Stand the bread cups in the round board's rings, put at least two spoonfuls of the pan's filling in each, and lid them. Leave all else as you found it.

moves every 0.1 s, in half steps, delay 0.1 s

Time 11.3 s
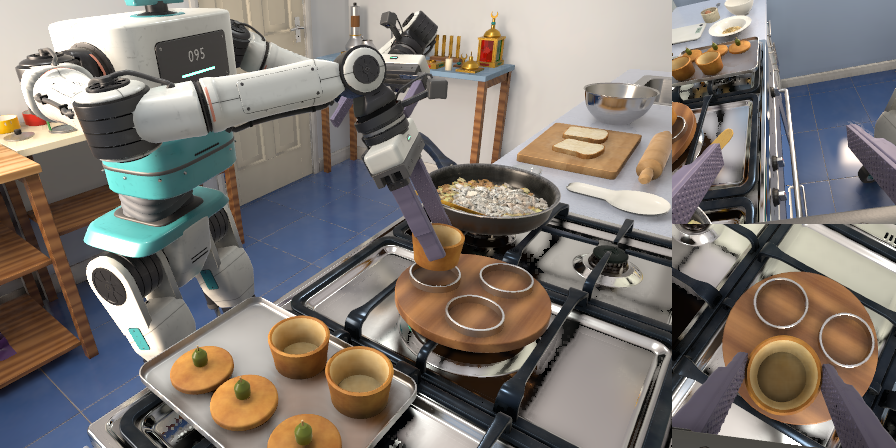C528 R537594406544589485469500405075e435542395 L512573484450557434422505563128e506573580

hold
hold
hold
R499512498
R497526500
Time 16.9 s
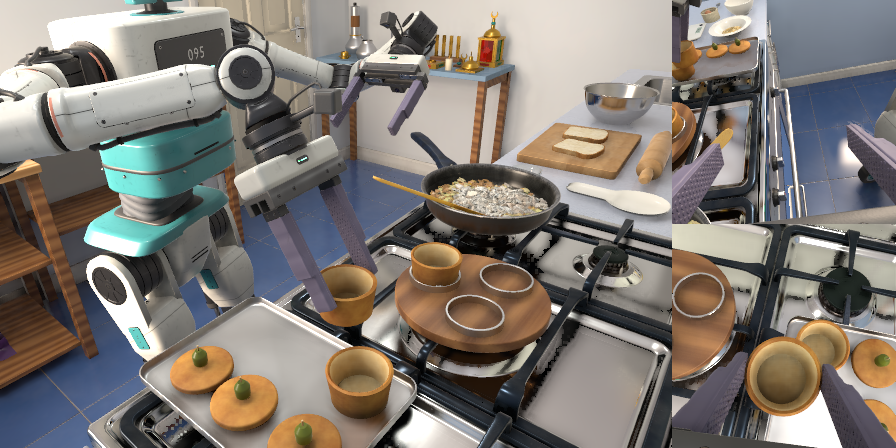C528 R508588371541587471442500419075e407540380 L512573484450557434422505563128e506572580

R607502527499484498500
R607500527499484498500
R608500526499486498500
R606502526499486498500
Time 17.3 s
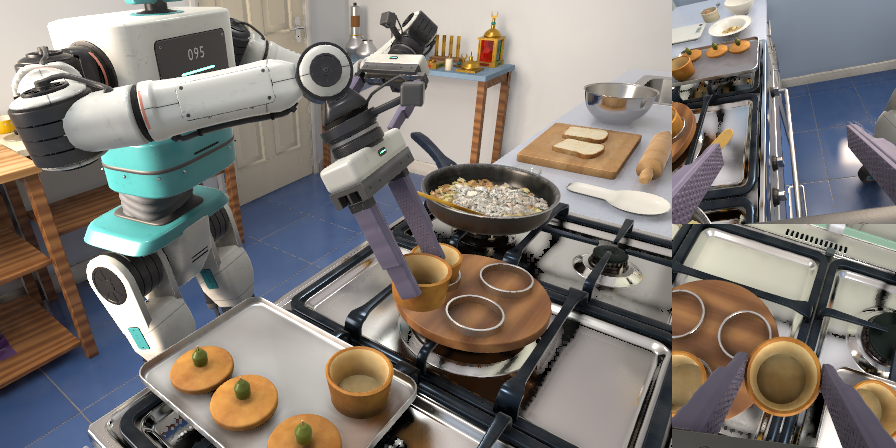C528 R529588377543587475451500413075e423540387 L512573484450557434422505563128e506572580

R587516523499488498500
R564530517499490498500
R534538506
R512538498
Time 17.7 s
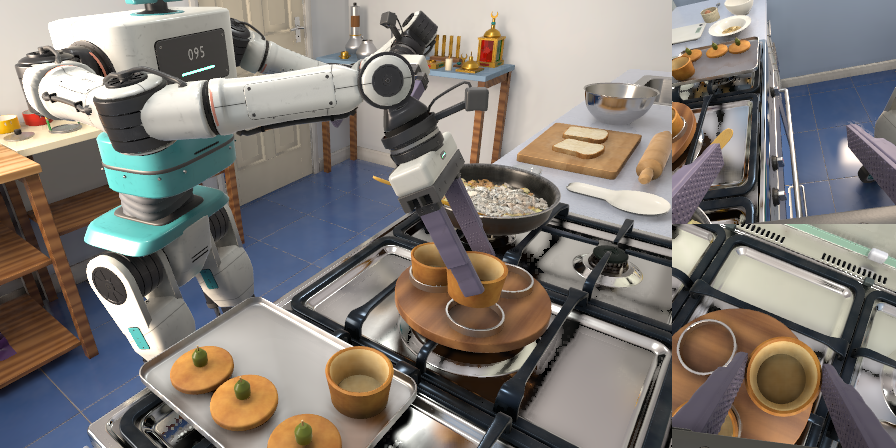C528 R546593381545587479458499409075e441542400 L512573484450557434422505563128e506572580

R500524497
hold
R500500500
hold
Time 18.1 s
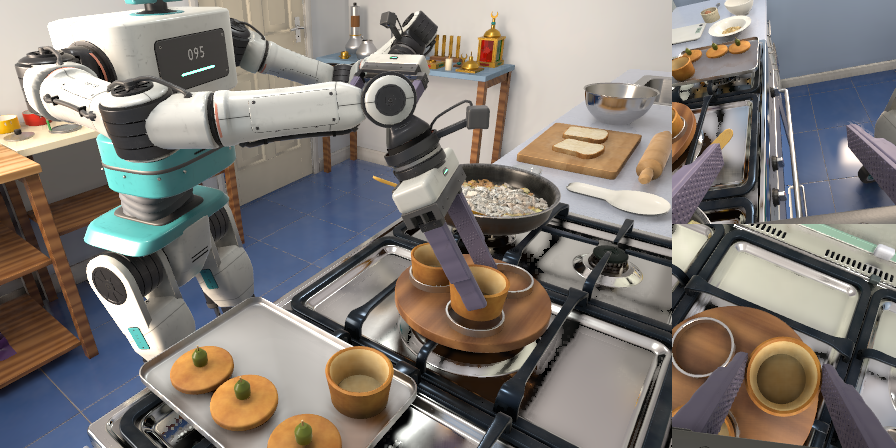C528 R546596381545586478458499409075e440543400 L512573484450557434423505563128e506572580

R501504502
R501514502
R500526503
R498526501
R500520500500500500515
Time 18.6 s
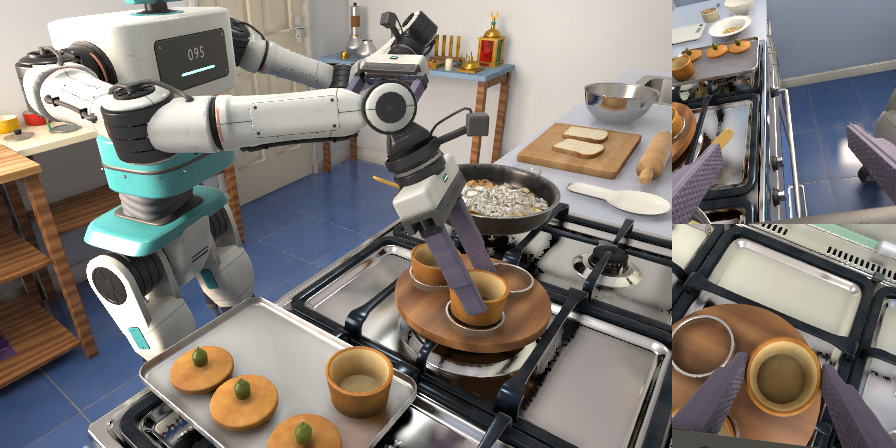C528 R546600381545586478458499409075e440546400 L512573484450557434423505563128e506572580

hold
hold
R500502500
hold
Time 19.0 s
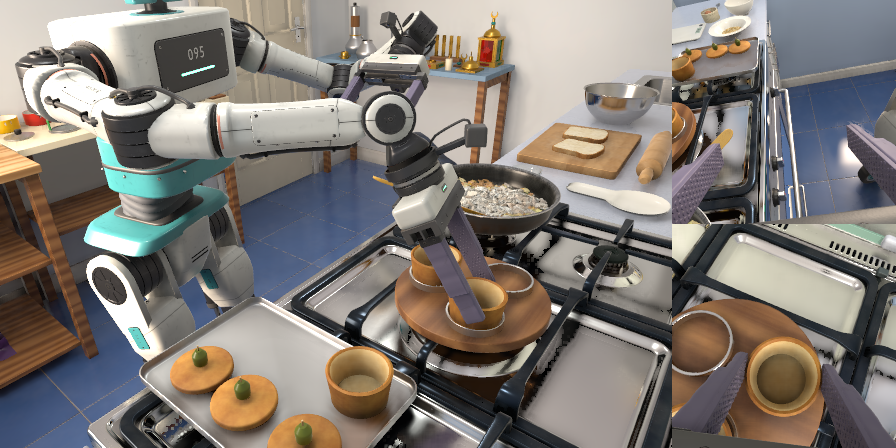C528 R546601381546586478458499409075e440546400 L512573484450557434423505563128e506572580

hold
hold
hold
R500474500
R497448497
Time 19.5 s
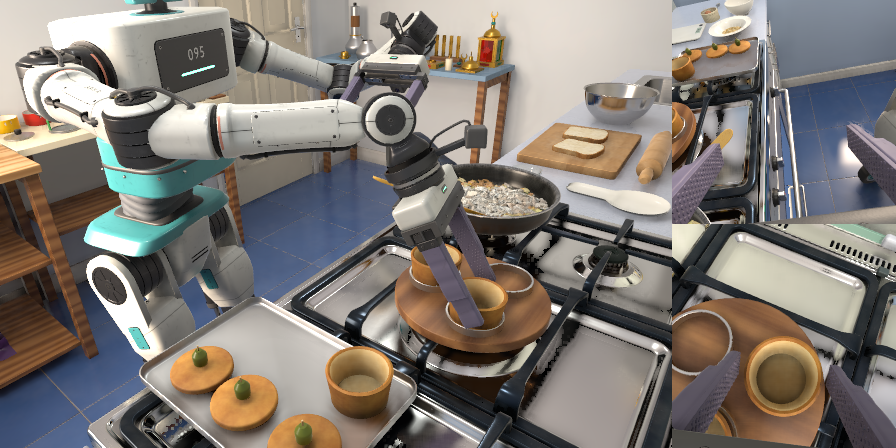C528 R546601381545586478458499409090e440545400 L512573484450557434423505563128e506572580

R479436484500504497500
R457442468499508496500
R436468449498514494500
R423494440496516493500
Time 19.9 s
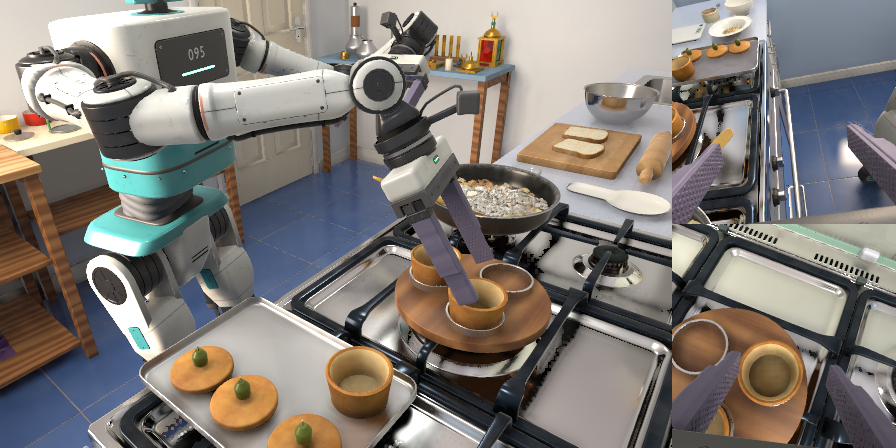C528 R540589376547585476454500411090e431541392 L512573484450557434423505563128e506572580

R415508436495516494500
R416508438495516494500
R417506436498516494500
R419510438498516494500
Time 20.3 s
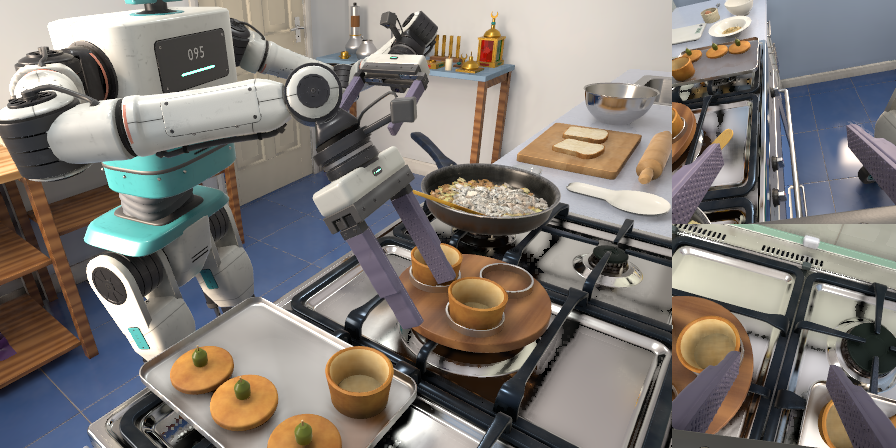C528 R524589364548582467445499417090e417543384 L512573484450557434423505563128e506572580

R425518443498516494500
R436526452496512495500e437506485
R463532471497508497500e462506493
R488532492e487506498
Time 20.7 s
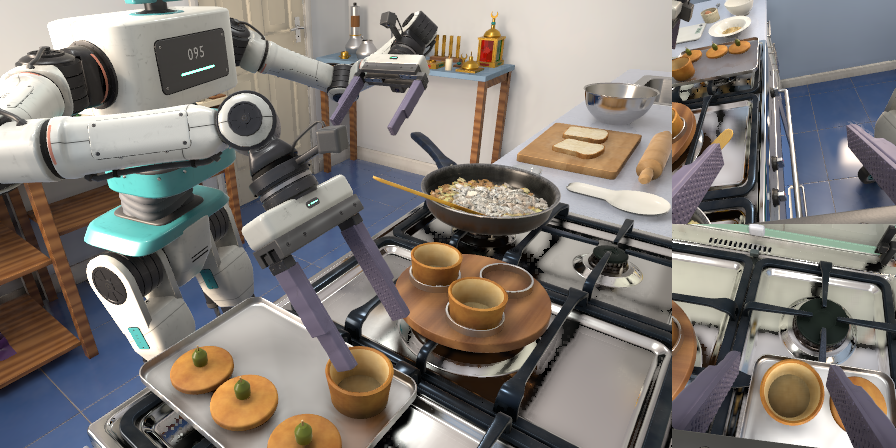C528 R507593352548579460436500423090e400545379 L512573484450557434423505563128e506572580

R500522500
hold
hold
hold
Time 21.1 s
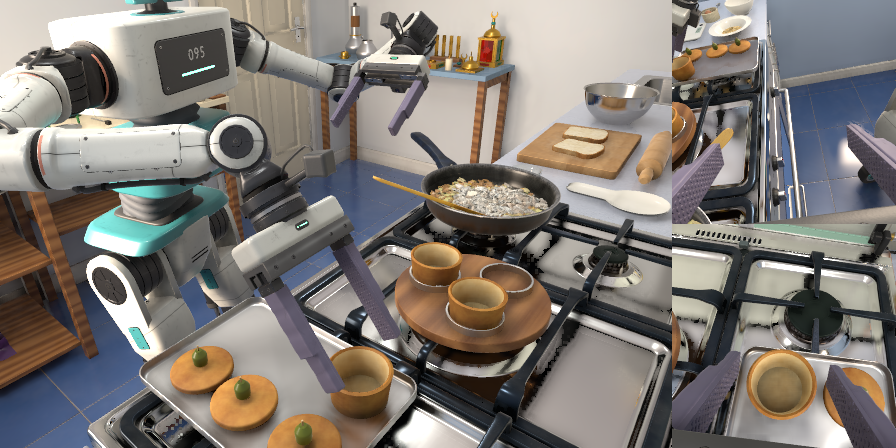C528 R506597351548578459435501424090e399546378 L512573484450557434423505563128e506572580

R500516500500500500497
R498532501
R498534501
R498526501500498503500
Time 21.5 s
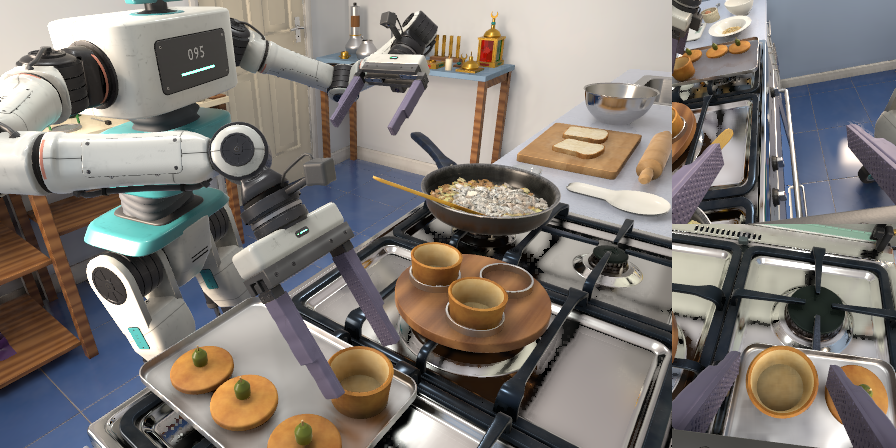C528 R506601351548578459435501424090e399547378 L512573484450557434423505563128e506572580

R500514500500498503497
R500504500500500500500
R500500500500500500497
R500500500500500500500
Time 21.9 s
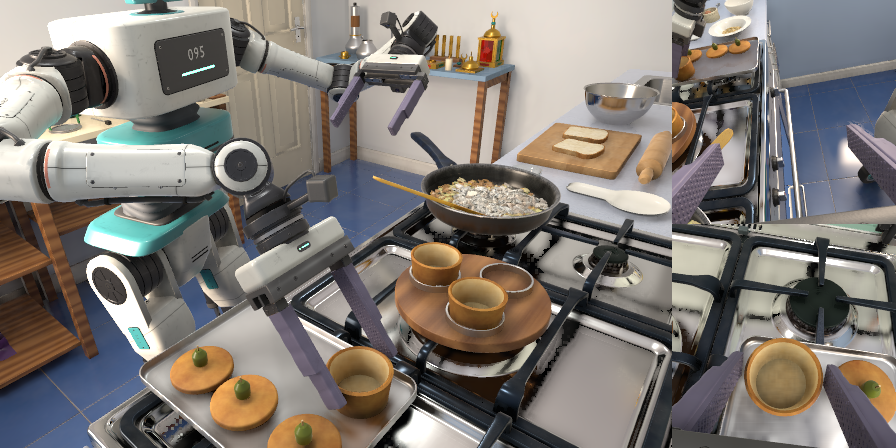C528 R506604351547578460435500424081e399548379 L512573484450557434423505563128e506572580

R500500500500500500497
hold
R500500500500500500497
hold
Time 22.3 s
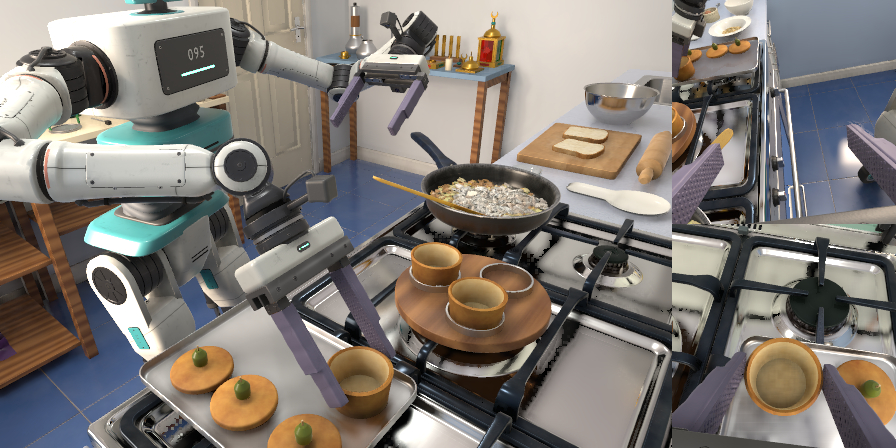C528 R506604351547578460435500424078e399548379 L512573484450557434423505563128e506572580

R500500500500500500497
hold
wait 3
R500472500
R504442502
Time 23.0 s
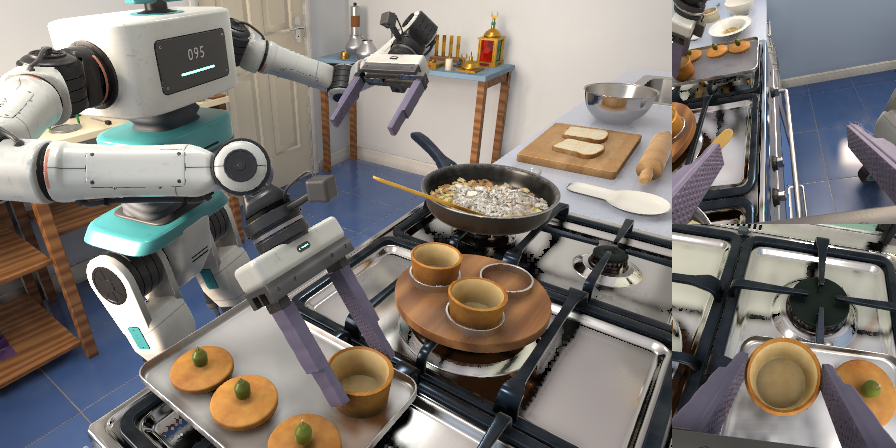C528 R506604351547578460435500424074e399548379 L512573484450557434423505563128e506572580

R519422516500496500500
R537422532500492500500
R559450552500488500500
R578482568500484500500
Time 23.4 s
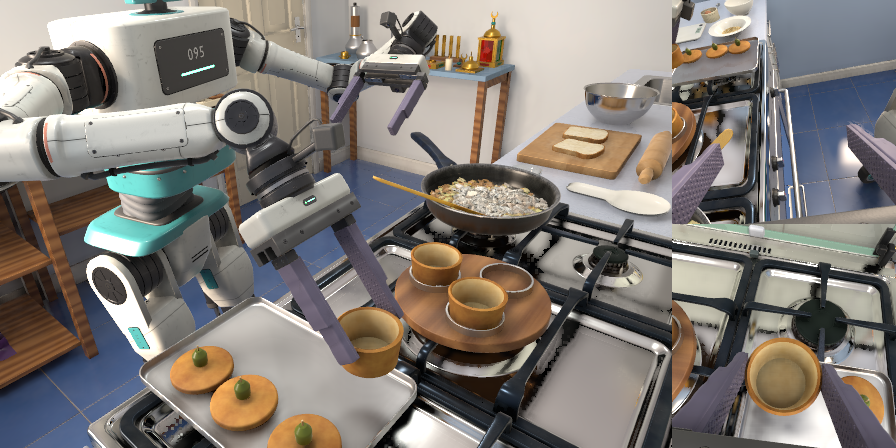C528 R510590354548578461437500422074e402544379 L512573484450557434423505563128e506572580

R587498575500482500500e572492523
R589500577499482498500
R586500577499482498500
R584500575500482500500
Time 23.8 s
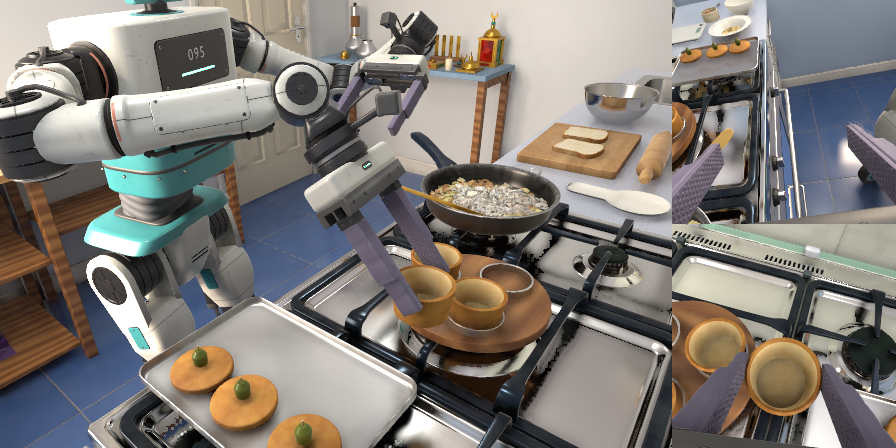C528 R530587372553578468449500414074e422542386 L512573484450557434423505563128e506572580

R586500574502482499500
R587498575502482499500
R586500577499482498500
R583500574499482498500
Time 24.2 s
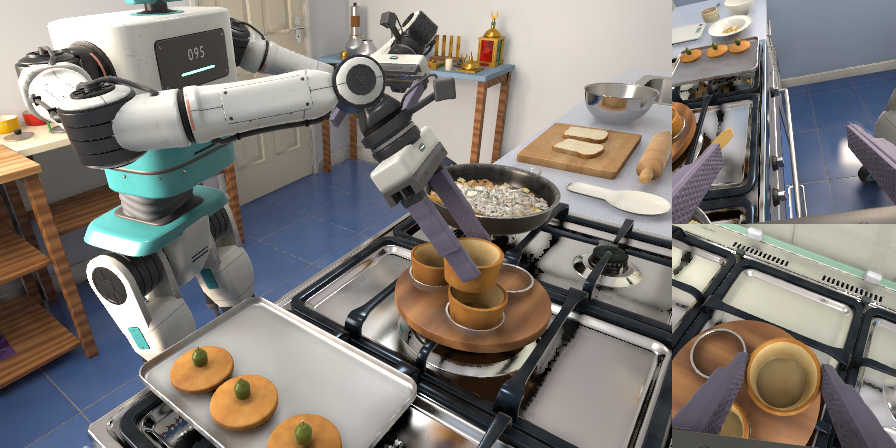C528 R547588386556579476460500408074e434542394 L512573484450557434423505563128e506572580

R570514564499486498500
R553528547499490498500
R529538525502494499500
R509536508
